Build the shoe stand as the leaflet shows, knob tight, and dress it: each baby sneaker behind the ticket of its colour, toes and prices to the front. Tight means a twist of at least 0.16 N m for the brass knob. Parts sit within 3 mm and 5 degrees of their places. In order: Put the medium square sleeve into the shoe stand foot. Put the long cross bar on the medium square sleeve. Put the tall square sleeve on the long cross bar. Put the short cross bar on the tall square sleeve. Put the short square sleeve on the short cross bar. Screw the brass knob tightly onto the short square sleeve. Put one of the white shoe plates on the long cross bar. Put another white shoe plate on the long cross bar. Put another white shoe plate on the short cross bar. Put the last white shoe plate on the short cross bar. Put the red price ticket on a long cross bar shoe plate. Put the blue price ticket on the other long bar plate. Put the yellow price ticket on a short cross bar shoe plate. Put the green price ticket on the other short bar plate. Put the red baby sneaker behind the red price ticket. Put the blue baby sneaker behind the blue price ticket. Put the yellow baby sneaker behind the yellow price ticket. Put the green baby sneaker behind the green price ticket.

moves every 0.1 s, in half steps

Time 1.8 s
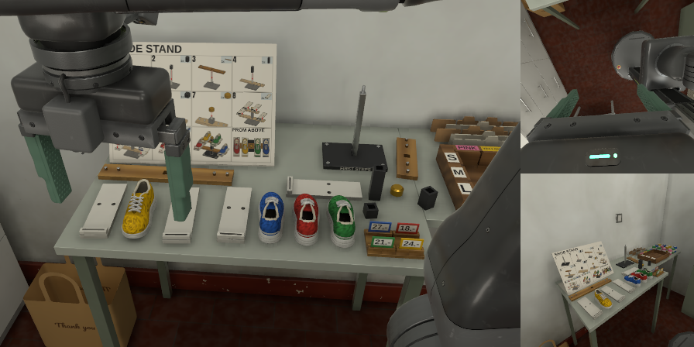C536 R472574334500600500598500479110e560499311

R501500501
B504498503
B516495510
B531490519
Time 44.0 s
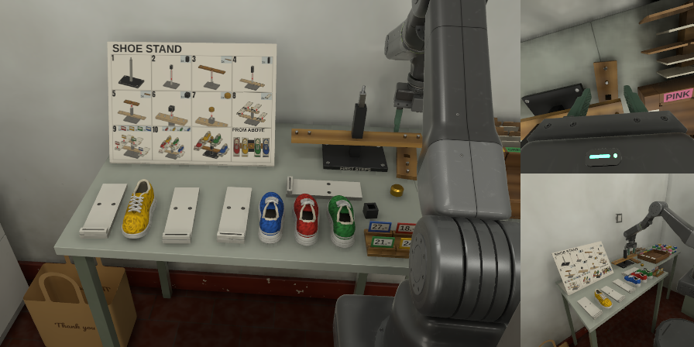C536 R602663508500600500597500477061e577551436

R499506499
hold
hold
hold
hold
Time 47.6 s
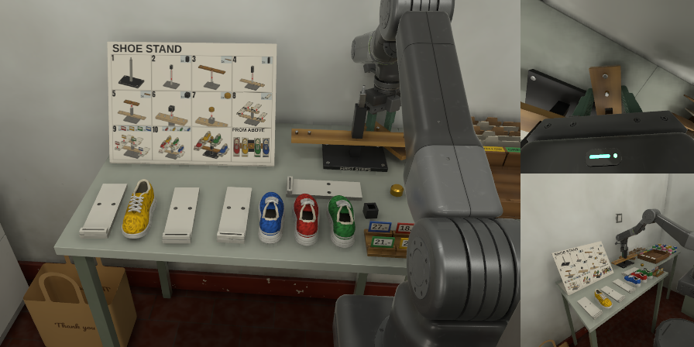C536 R584669520499600500588501547049e568562442

R474498514500466500500
R475498509501464499500
R476496505501464499500
R477496504500466500500
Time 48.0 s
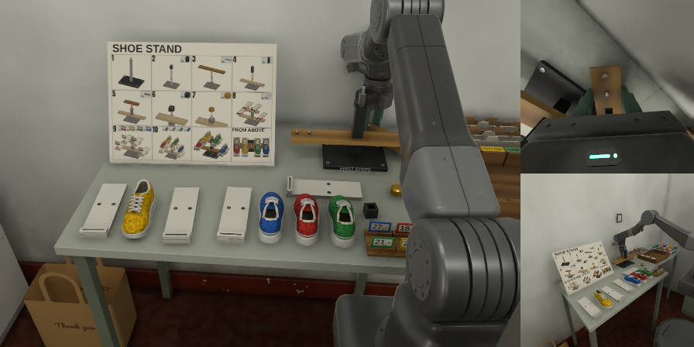C536 R579669522500600500574500567049e564564443

R479498502500466500500
R479498499501464501500
R480496498501464501500
R481496496500464500500
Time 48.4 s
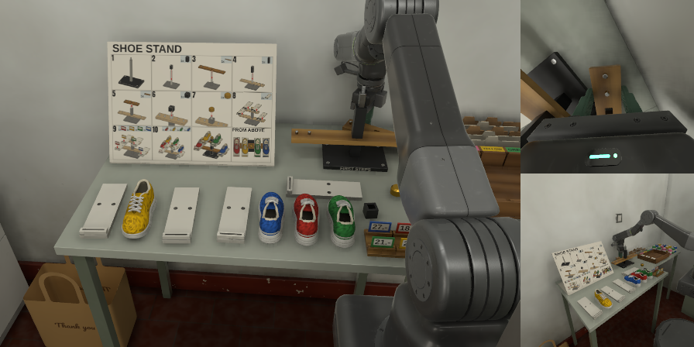C536 R574669523499600500551500586049e562563443

R481496496501466499500
R480496498501466499500
R480494498500464500500
R479492497500464500500
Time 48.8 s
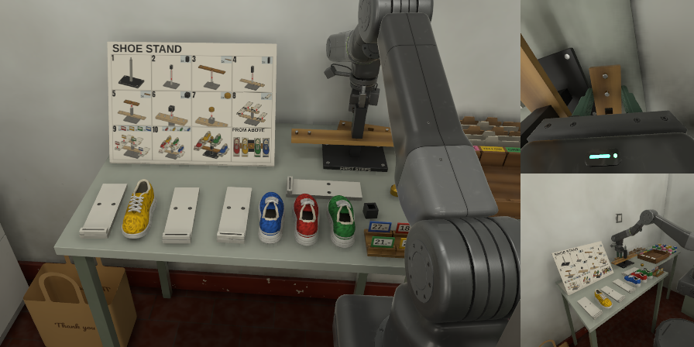C536 R569668522500600500525500597049e559563442

R479478494500466500500
R480462492501470499500
R481432488503482500500
R482408484
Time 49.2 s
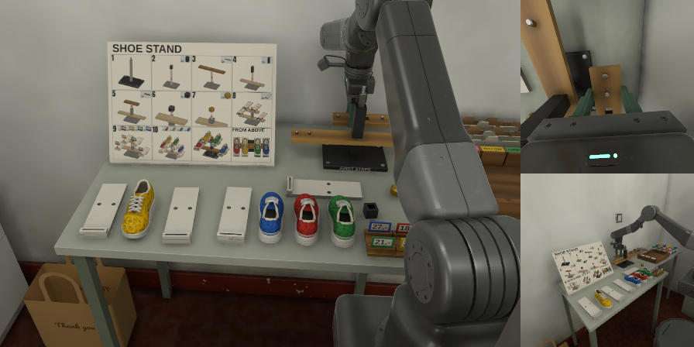C536 R565657520500600501507499600049e557556439

R484396485
R485398484
R485398484
R485400484
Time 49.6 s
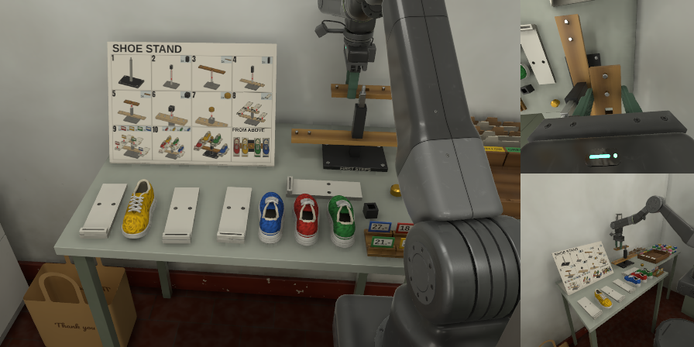C536 R561635517500600501508499600049e556543431

R484410485
R483428487
R481458491
R484484494
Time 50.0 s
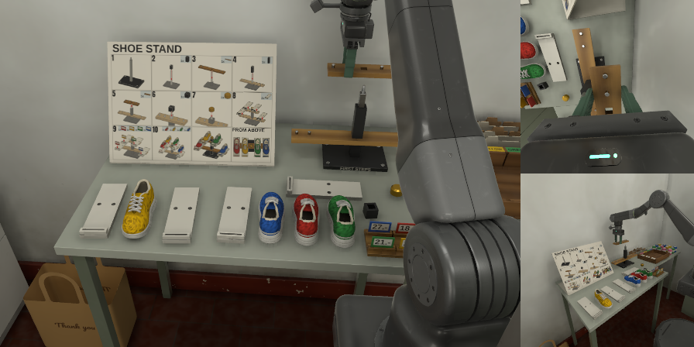C536 R557622515500600501508499600049e554537425

R490496496
R497498497
hold
hold
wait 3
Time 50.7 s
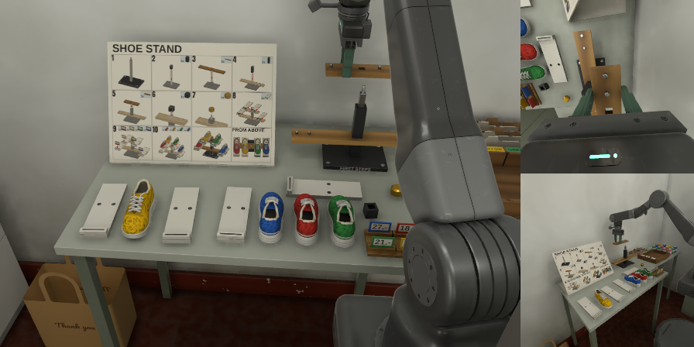C536 R556622515500600501508499600049e554537425

R499498483499500499500
R497498465
R497496445
R498500435497498500500
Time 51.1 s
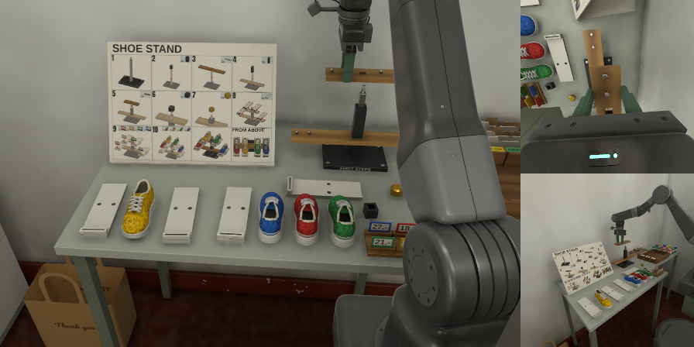C536 R556622506500600500507500600049e553532420

R498508446
R499520466
R499522483
R501522493
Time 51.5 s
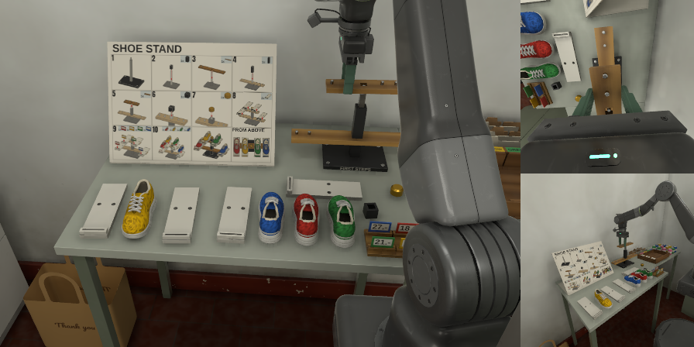C536 R555626500500600499507501600049e553528416

R501516496
R501512499
hold
hold
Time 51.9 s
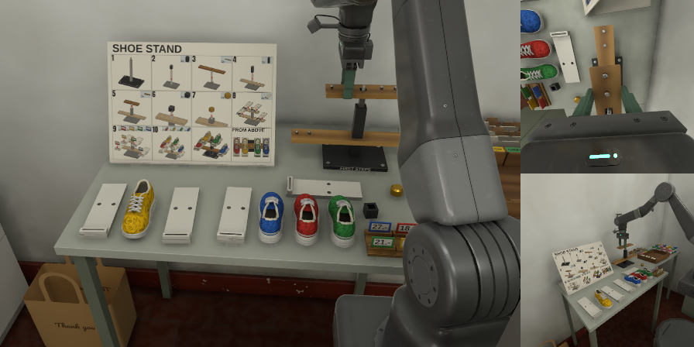C536 R555629500500600499507501600049e553529417

hold
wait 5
R503510497
R503524497503500500500
R501528499
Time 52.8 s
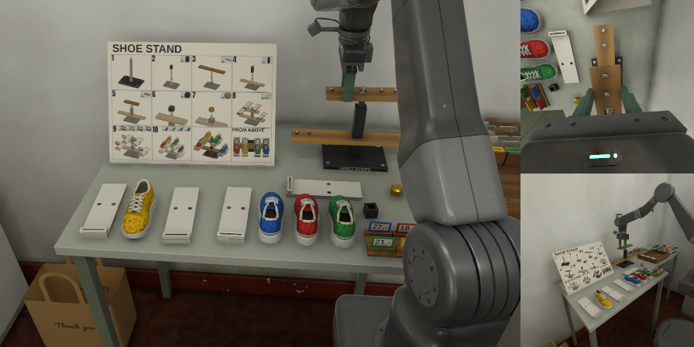C536 R556631500500600500507500600049e553529418

R500526497
R500520497
R500514497
R500506497500502500500
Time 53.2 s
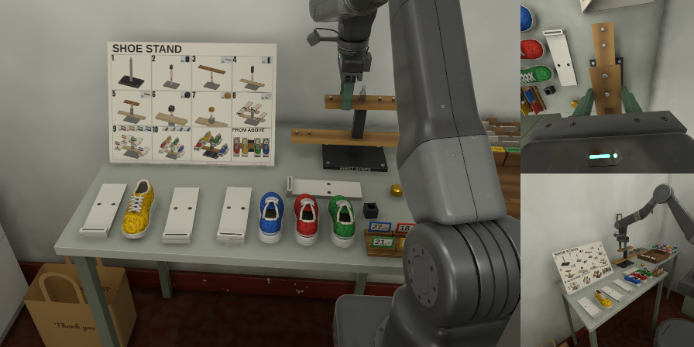C536 R556636500500600501507499600049e553531419

hold
hold
R503498497500500500510
hold
hold
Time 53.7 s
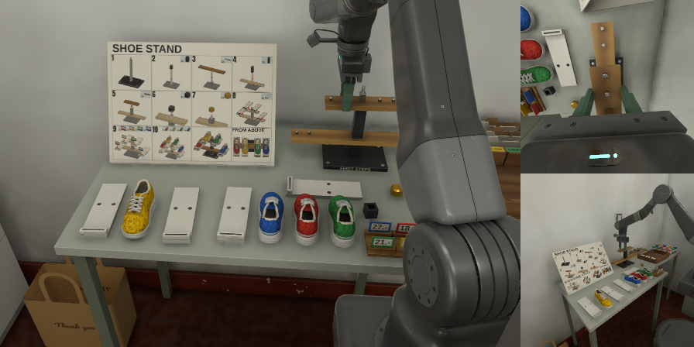C536 R556637500500600501507499600052e553531420

R500498497
hold
hold
R501490499
R501474499
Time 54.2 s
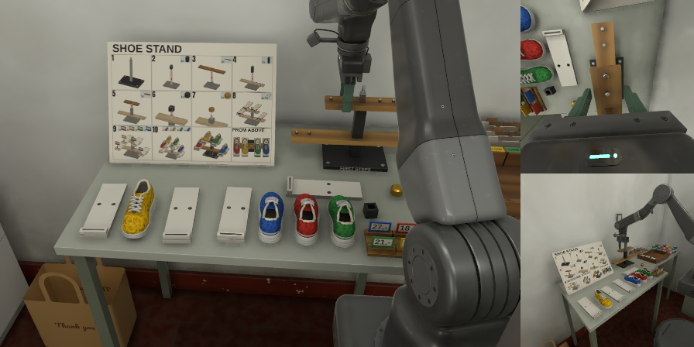C536 R556636500500600500507500600059e553531419

R501456499
R501444499
R501442493500500500485
R502446480500498500500
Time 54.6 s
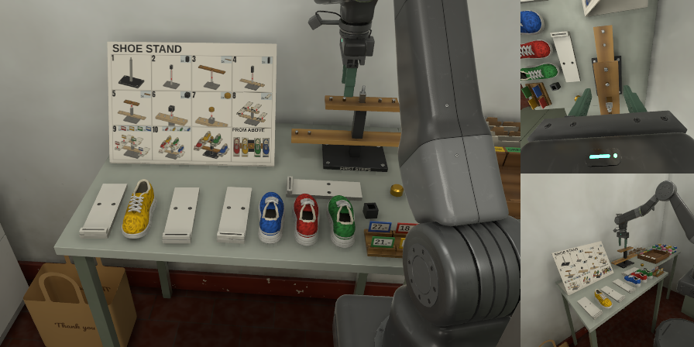C536 R556627500500600501507499600059e554527415

R506474459500496500500
R513520433500496500500
R515550419500494500500
R517558414500494500500
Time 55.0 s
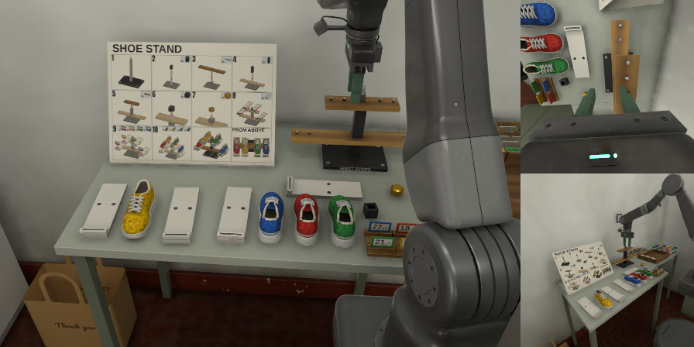C536 R558627487500600501504499600044e555520407

R515558413500494500500
R515560413500494500500
R515558413500494500500
R515558413497494500500
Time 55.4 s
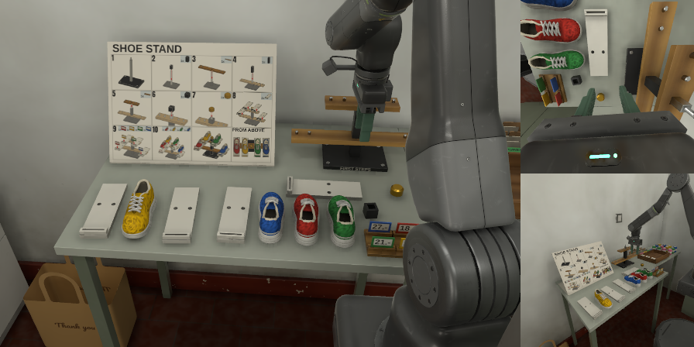C536 R561641468500600501499499600044e556516402

R515558416497492500500
R515560416500494500500
R513556422500494500500
R510550433500494500500
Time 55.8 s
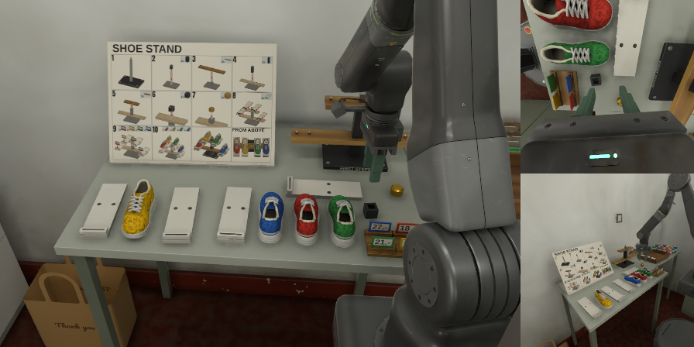C536 R564653452500600500495500600044e556516402

R508544453
R505532477
R501520493
hold
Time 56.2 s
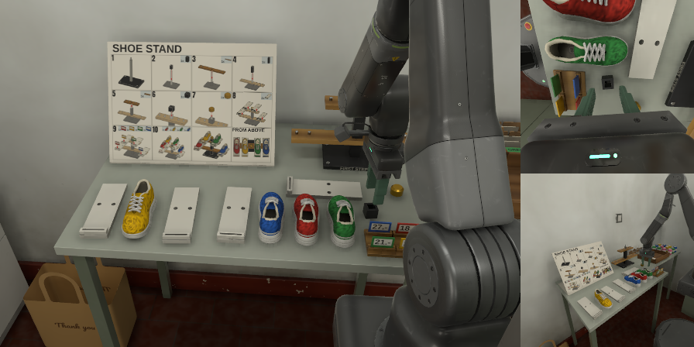C536 R566662444500600500493500600044e556519406

hold
R501498499
hold
hold
hold
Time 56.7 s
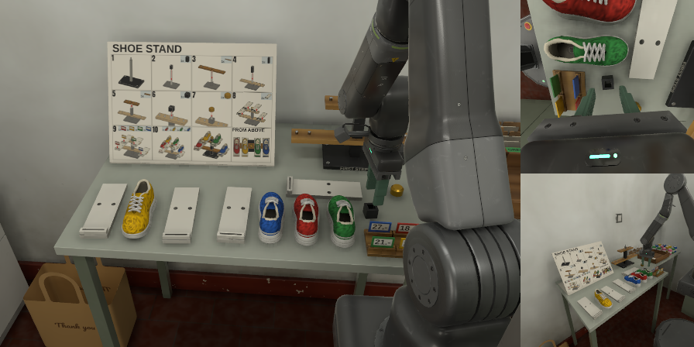C536 R566662444500600500493500600044e556519406

R501514499500500500496
R501532499500498500500
R500542500
R500542500
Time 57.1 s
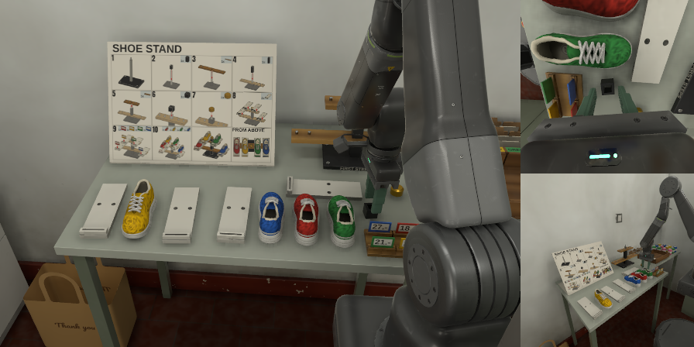C536 R566669444500600500492500600040e555523411

R501532499
R501520499
hold
R500502497
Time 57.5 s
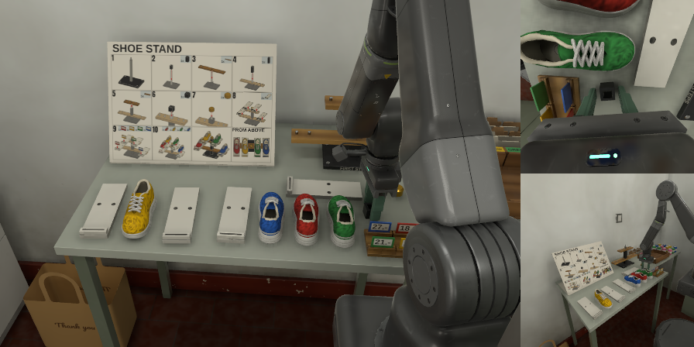C536 R566673444500600500492500600040e554527416

R500500497501500501474
hold
R500498500500500500500
hold
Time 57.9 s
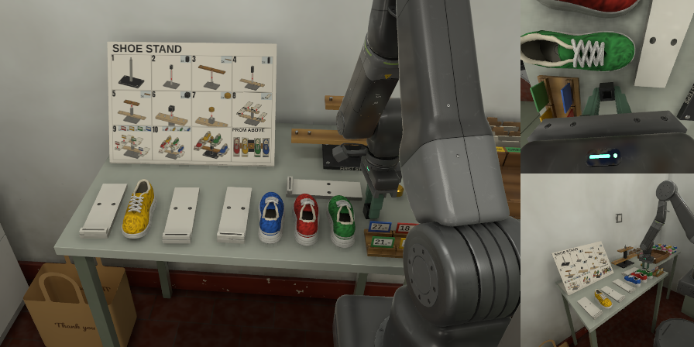C536 R566673444500600500492500600025e554527416

hold
hold
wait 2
R501482499
R501464501
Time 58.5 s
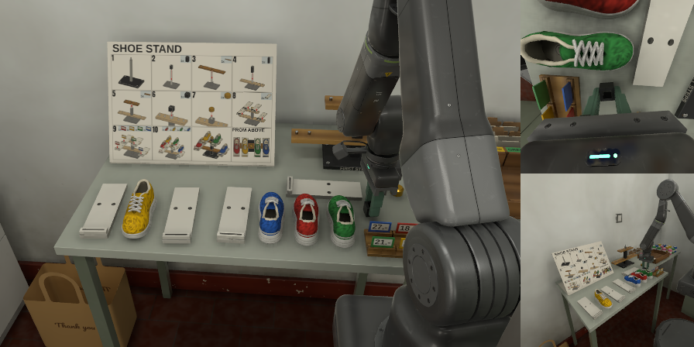C536 R566671444500600500492500600025e554526415

R498442517500502500500
R492428539500504500500
R487426559500504500500
R484430570500506500500
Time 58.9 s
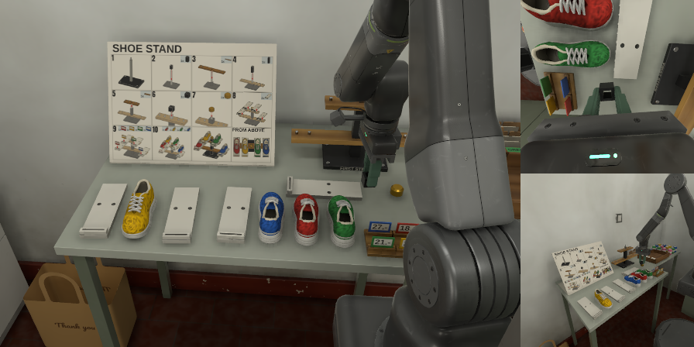C536 R564656454500600500495500600025e556519406

R484434576500506500500
R485434578500506500500
R486432577500506500500
R484432576500506500500
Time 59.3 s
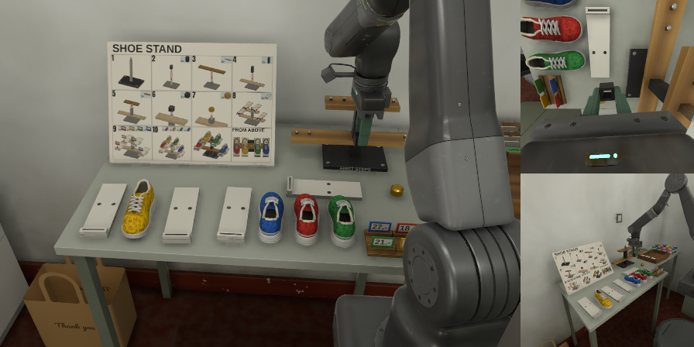C536 R560641472500600500500500600025e555518405

R484434576501506501500
R484434576501506501500
R484434576500506500500
R484436573501506499500
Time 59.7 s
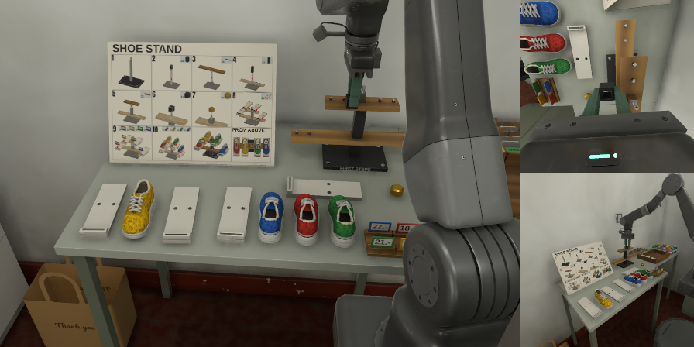C536 R557626489500600500504500600025e555521408

R485442566501506499500
R489452556500504500500
R493478537
R498504517501502501500
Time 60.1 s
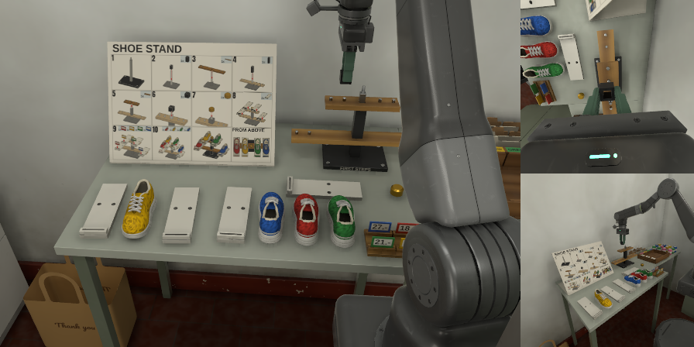C536 R554619500500600500507500600025e553525413

R499508504
hold
hold
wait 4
R514498497
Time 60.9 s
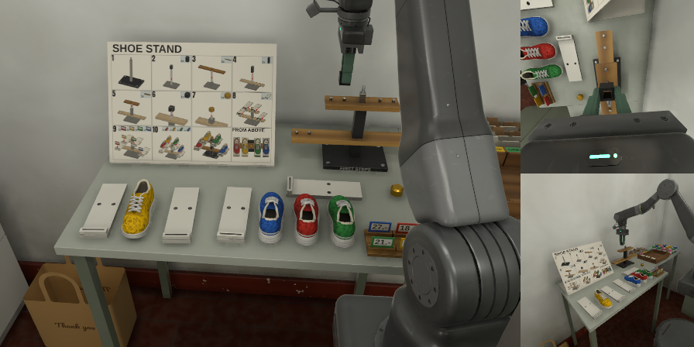C536 R554620500500600500507500600025e553526414

R530498495
R546498494
R554500495
R541512497
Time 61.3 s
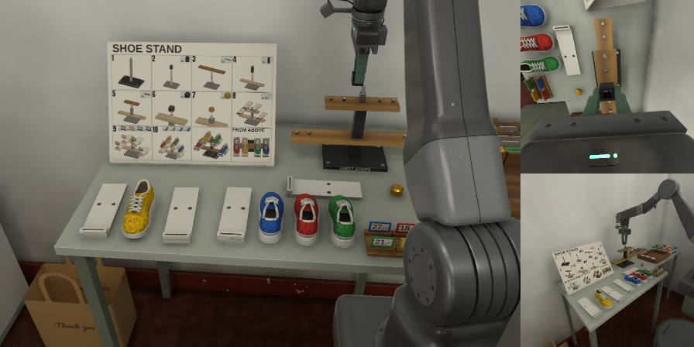C536 R561620499500600500507500600025e557525414

R521524498
R508524497
R503518497
R500512497
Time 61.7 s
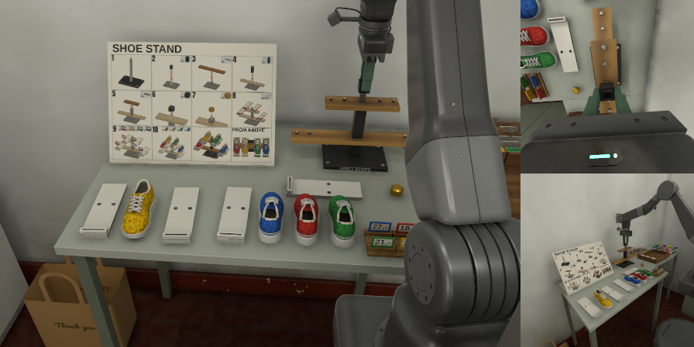C536 R566625499500600500507500600025e558526416

R500510497
hold
hold
hold
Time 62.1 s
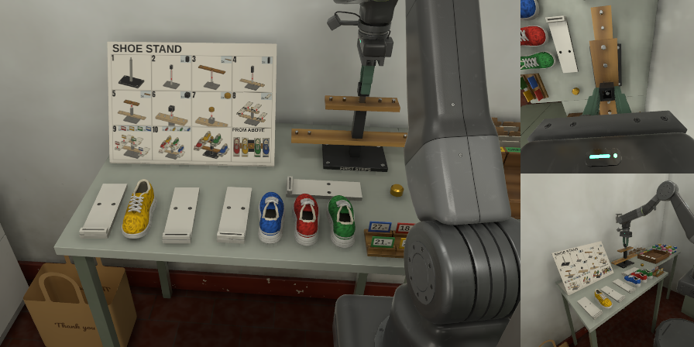C536 R566627499500600500507500600025e558527416

R500510497
R500520497
R499522499
R500518497
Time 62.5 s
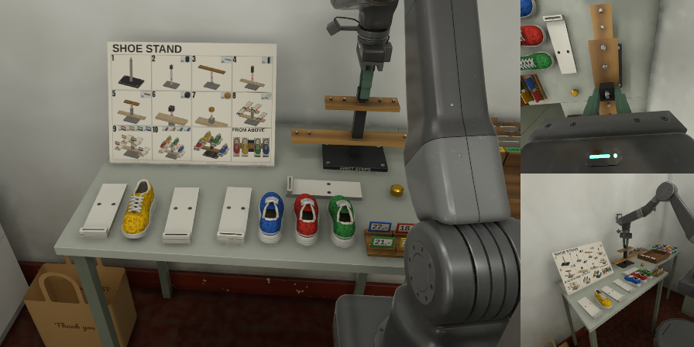C536 R566630499500600500507500600025e558528417

hold
R501502499
hold
hold
R500498497500500500510
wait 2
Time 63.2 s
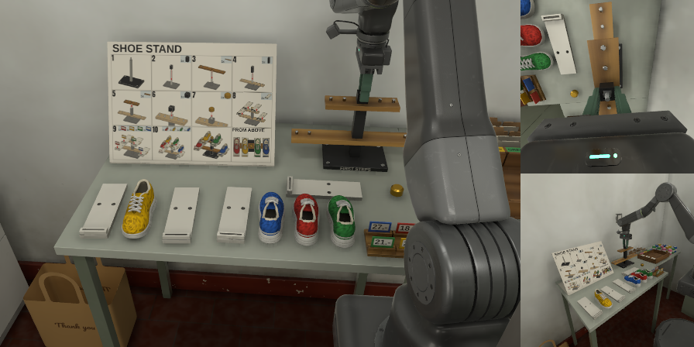C536 R566632499500600500507500600025e558529418

hold
hold
hold
R501490499
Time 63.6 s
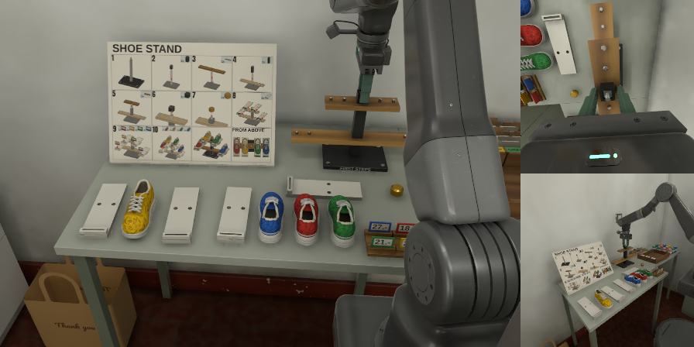C536 R566632499500600500507500600035e558528418

R501474499
R501458499
R501444496
R510454477500500500515
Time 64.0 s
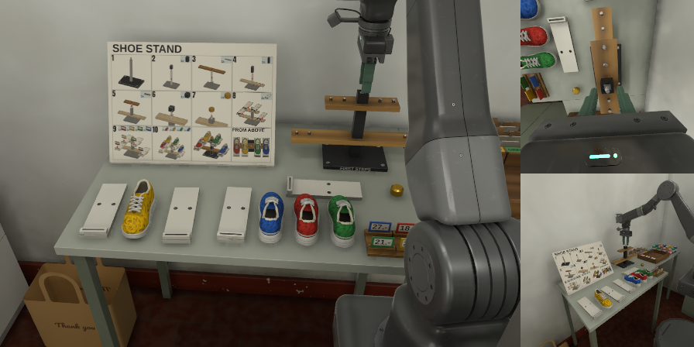C536 R566623499500600500507500600035e558526415

R528482444
R541508421
R543522412
R543532412
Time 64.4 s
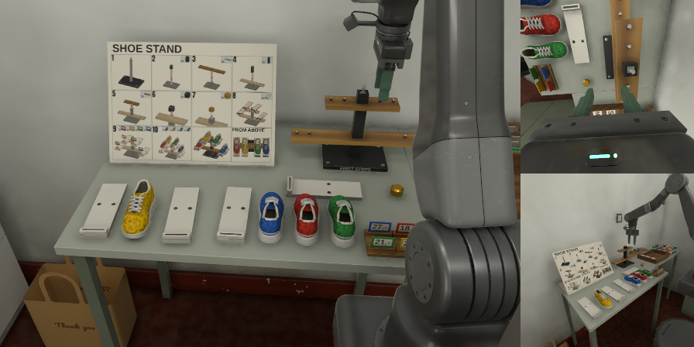C536 R573624484500600500507500600050e562518405

R544536415
R540544422
R533554435
R525562450
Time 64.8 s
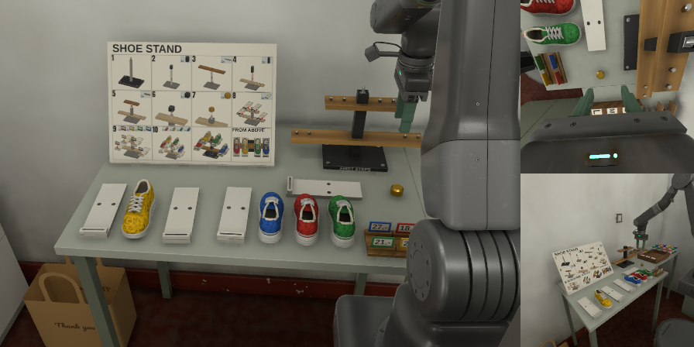C536 R582634468500600500507500600050e566514400

R517570464
R510572477
R505572488
R501570496
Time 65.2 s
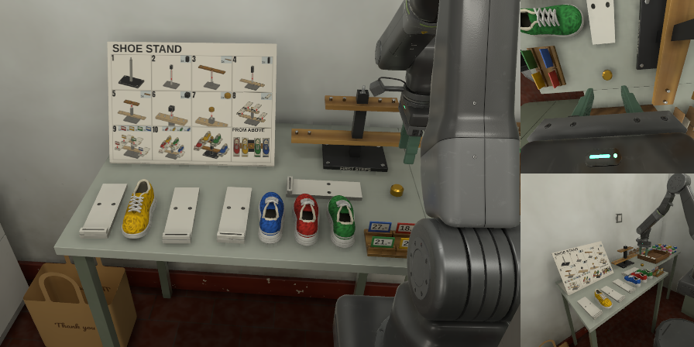C536 R585650462500600500507500600050e567519407

R500568497
R499556499
R499538499
R501520499
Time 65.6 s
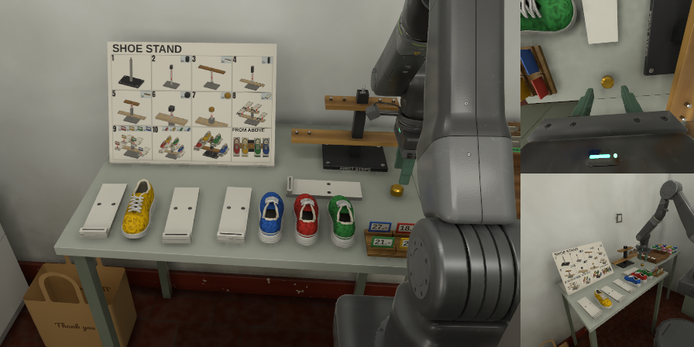C536 R585662462500600500507500600050e568526415

R501506499
hold
R499498499
hold
hold
